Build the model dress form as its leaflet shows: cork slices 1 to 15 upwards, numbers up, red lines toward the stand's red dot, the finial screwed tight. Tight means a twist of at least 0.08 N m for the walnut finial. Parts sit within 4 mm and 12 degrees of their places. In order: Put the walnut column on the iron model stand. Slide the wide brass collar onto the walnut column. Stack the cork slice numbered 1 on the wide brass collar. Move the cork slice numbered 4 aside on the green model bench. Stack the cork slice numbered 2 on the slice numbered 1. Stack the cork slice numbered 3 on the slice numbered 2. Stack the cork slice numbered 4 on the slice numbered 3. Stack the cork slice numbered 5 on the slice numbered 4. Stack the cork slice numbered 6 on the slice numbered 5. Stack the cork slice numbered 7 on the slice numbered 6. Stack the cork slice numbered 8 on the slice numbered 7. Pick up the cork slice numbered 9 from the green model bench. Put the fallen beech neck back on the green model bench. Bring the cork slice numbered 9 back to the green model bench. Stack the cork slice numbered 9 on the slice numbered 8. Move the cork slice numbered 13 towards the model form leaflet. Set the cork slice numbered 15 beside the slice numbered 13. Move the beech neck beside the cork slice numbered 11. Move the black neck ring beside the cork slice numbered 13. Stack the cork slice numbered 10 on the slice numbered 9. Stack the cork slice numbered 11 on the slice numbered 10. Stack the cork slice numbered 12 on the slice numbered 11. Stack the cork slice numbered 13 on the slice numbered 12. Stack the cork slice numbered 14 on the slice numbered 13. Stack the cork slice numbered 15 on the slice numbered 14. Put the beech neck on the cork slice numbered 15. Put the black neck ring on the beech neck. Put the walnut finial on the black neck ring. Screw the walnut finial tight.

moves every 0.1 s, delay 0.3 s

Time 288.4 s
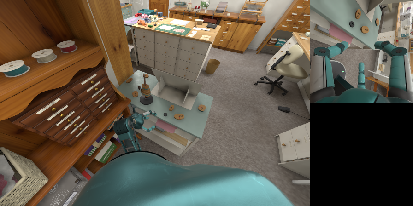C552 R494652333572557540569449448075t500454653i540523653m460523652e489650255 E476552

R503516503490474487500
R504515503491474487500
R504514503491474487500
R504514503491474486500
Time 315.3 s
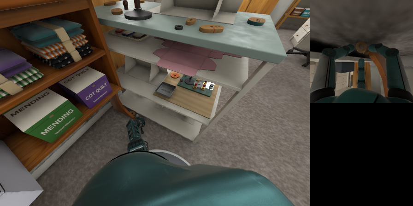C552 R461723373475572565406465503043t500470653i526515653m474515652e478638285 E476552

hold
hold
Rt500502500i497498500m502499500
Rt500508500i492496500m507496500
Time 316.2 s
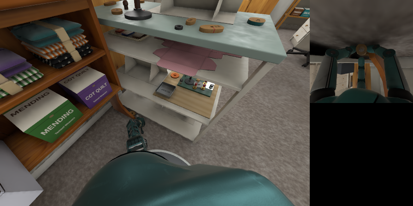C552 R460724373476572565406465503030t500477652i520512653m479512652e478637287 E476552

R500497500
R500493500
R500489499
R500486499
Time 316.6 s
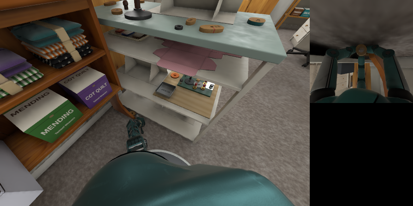C552 R460724373475572565406465503023t500478652i518511652m486508650e478637287 E476552

R500485499
R500485499
R500487499
R501491500
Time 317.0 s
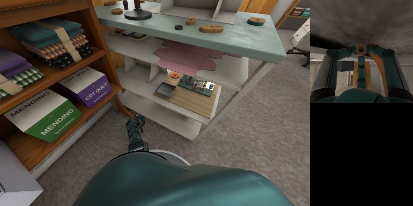C552 R460719373475572565406465503023t500478652i518511652m486508650e479640283 E476552

R501495500
R500497500
hold
hold
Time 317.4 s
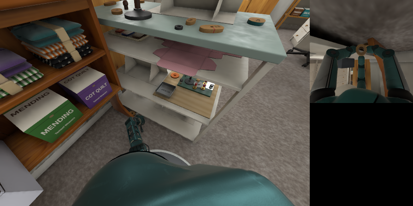C552 R461714372476572565406465503023t500478652i518511652m486508650e481642279 E476552

hold
R500499500
R500495500e500495500
R500490500e500489500
R500485500e500484501
R500481500e500481500
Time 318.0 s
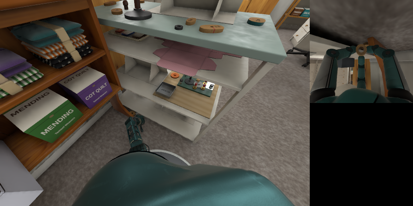C552 R461714372475572565406465503023t500478652i518511652m486508650e481642278 E476552

R500477500e500480499
R500473500e501480498
R500476500e501480499
R500479500e500479500
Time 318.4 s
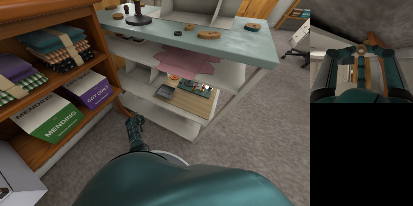C552 R461714372475572565406465503023t500478652i518511652m486508650e481642278 E476552

R500480500e500479500
R500479500e500479500
R500478500e500479500
R500479500i495496498e500479500
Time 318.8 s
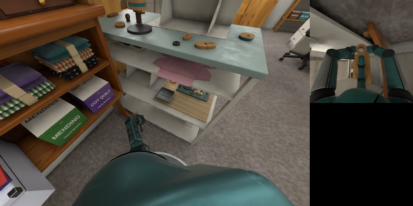C552 R460712372475572565406465503023t500478652i519511652m486508650e481642278 E476552

R500479500i496496498e500479500
R500480500i495496498e500479500
R500479500i495496498e500479500
R500480500i495496498e500479500
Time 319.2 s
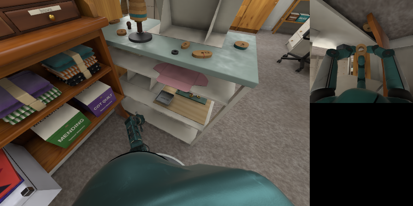C552 R460712372475572565406465503023t500478652i519511652m486508650e481642278 E476552

R500480500i495496498e500479500
R500480500i495496497e500479500
R500479500i495495497e500479500
R500478500i495495498e500479500
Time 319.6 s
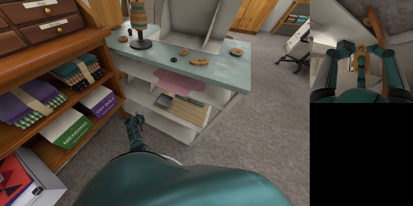C552 R460712372475572565406465503023t500478652i519511652m486508650e481642278 E476552

R500478500i496496498e500479500
R500480500i496496498e500479500
R500481500i495495498e500479500
R500480500i495495498e500479500
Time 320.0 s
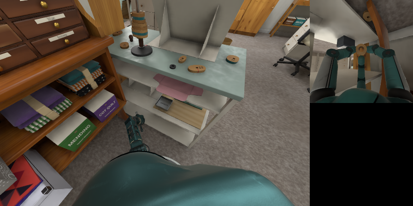C552 R460712372475572565406465503023t500478652i519511652m486508650e481642278 E476552

R500481500i495495498e500479501
R500485500i496495497e499478502
R500491500i496495497e499484502
R500496500i496495498
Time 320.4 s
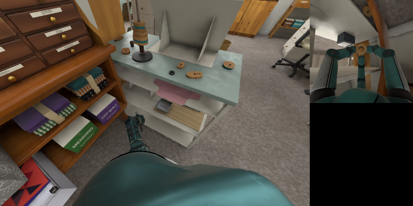C552 R460712372475572565406465503023t500478652i519511652m486508650e481642278 E476552

Ri496495498
Ri496495498
Ri495495498
Ri495495498
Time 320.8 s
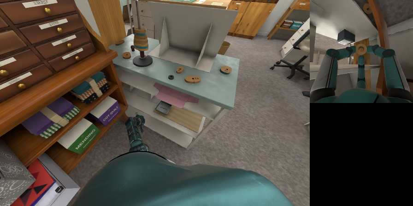C552 R461714372476572565406465503023t500478652i519511652m486508650e481642279 E476552

R500499500i496495498
R498493496500496496500i496495498
R495485490500492490500i496495498
R493472482501488483500i496495498
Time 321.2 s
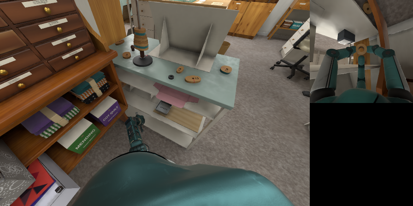C552 R460714372475572565406465503023t500478652i519511652m486508650e481642279 E476552

R493460476501485478500i496495498
R497452471501486477500i496495498
R501448470502489478500i496495498
R505447471502492480500i496495498
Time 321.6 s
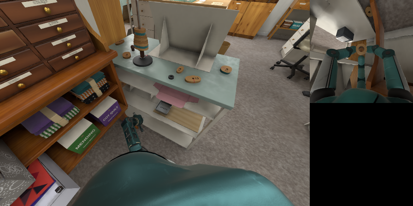C552 R459705367480576562402483490023t500478652i519511652m486508650e481644273 E476552

R507446473502494483500i496495498
R509445475503496486500i496495498
R510445476504498488500i496495498
R512445478504500489500i496495498
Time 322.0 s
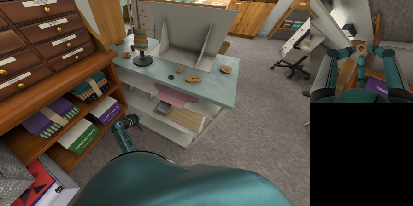C552 R460683354495578562404514475023t500478652i519511652m486508650e483648261 E476552

R513444480504501491500i496495498
R514444482504503493500i496495498
R515443484504504494500i496495498
R515442487505505496500i496495498
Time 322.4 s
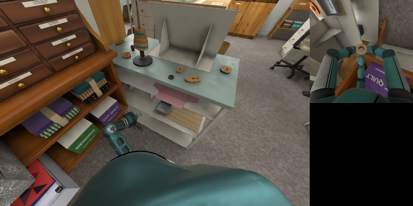C552 R465659344506575566409531474023t500478652i519511652m486508650e484649256 E476552

R515442491506506497500i496495498
R515441497506507497500i496495498
R515441502505509497500i496495498
R514441509504509497500i496495498
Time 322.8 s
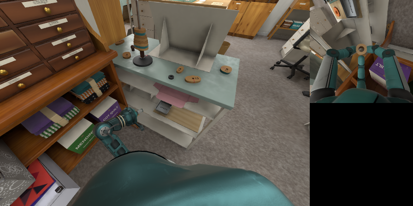C552 R471635337515570570410539481023t500478652i519511652m486508650e480648259 E476552

R514442514504509497500i496495498
R514444519503508496500i496495498
R514445522501508495500i496495498
R515446525499507494500i496495498
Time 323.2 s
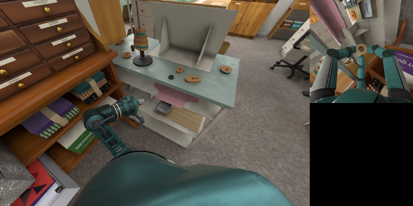C552 R478610339526564572410543495023t500478652i519511652m486508650e468641273 E476552

R516447527498506494500i496495498
R517449529497504494500i496495498
R519450531495503493500i496495498
R521453533492501493500i496495498
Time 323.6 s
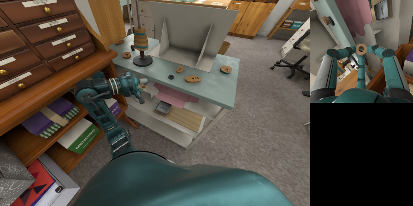C552 R484586349539562568413550504023t500478652i519511652m486508650e458625293 E476552

R523455534490500493500i496495498
R527459537486498493500i496495498
R530466540482495494500i496495498
R531479540477492497500i496495498
